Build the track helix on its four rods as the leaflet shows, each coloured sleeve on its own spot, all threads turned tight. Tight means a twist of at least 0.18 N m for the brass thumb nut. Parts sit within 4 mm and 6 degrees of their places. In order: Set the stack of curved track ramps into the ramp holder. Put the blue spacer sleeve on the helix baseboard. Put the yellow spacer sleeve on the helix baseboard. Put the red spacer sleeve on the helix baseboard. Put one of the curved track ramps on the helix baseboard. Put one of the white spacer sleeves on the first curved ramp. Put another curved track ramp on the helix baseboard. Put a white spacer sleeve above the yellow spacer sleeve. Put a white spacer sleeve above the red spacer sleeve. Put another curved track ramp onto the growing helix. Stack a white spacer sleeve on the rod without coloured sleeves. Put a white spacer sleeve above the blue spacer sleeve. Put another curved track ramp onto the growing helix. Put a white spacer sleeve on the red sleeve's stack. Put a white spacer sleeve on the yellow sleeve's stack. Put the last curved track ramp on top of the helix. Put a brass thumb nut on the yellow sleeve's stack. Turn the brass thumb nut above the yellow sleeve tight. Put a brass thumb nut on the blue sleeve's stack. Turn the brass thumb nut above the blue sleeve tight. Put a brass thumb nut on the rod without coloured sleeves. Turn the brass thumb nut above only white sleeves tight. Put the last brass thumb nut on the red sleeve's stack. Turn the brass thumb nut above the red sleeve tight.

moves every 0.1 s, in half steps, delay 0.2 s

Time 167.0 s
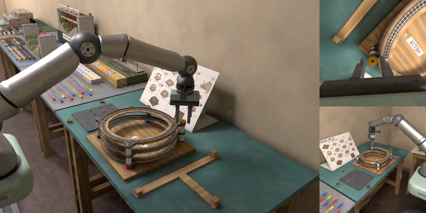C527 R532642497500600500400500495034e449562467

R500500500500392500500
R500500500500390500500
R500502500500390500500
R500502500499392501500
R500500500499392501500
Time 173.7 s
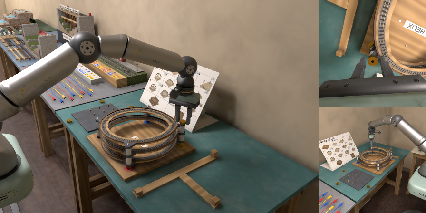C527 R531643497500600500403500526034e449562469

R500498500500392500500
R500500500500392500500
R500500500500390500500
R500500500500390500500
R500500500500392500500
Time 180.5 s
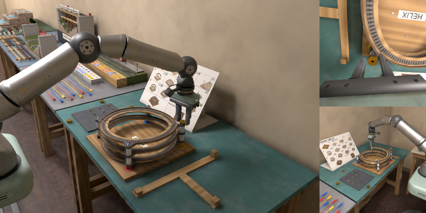C527 R532643497500600500421500562034e448563471

R500500500500390500500
R500500500500392500500
R500500500500392500500e511498472
R500498500500390500500
R500498500500390500500
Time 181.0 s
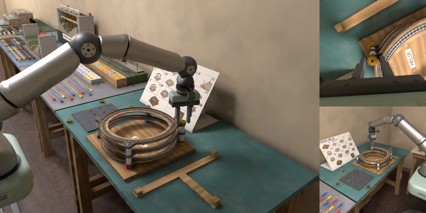C527 R532643497500600500411500455034e450561464

R500500500500392500500
R500502500499392501500
R500500500499392501500
R500500500500392500500
R500500500501390501500
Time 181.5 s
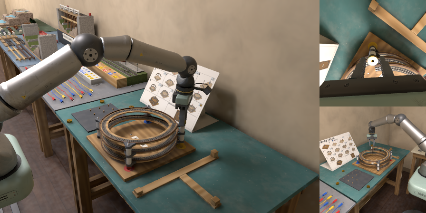C527 R532643497500600500484500401034e452562460

R500500500501390501500
R500500500500392500500
R499498499500392500500
R500500500500392500500
R500502500500390500500
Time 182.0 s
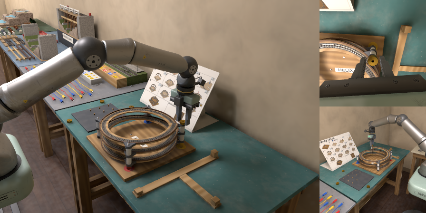C527 R531643497500600500583500445034e455563453

R500500500500390500500
R500500500500392500500e513510477
R500500500500396500500
R500500500500416500500
R499500501500442500500
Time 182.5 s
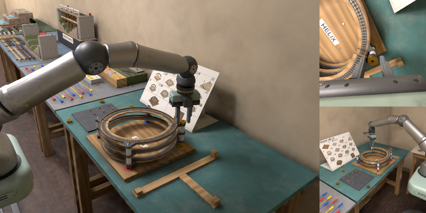C527 R532643497500600500594500534034e457565449

R500500500500470500500
R501500499
hold
R500500500500502500466
hold
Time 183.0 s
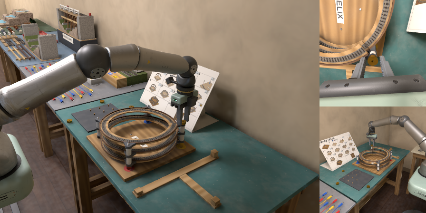C527 R532643497500600500568500573034e459566447

hold
hold
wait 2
R500500500500546500500
R500500500500592500500
R500500500500608500500
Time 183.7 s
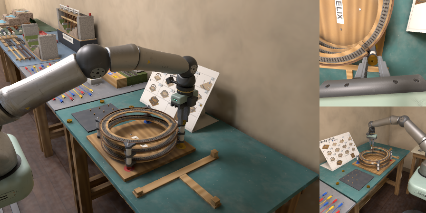C527 R532643497500600500572500570023e459566447

R500500500500610500500
R500500500500610500500
R500500500500608500500
R500500500500608500500
R500500500500610500500
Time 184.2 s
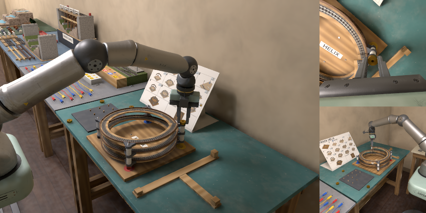C527 R532643497500600500597500474023e456564452

R500500500500610500500
R500500500500608500500
R500500500500608500500e492496515
R500500500499610501500
R500500500499610501500
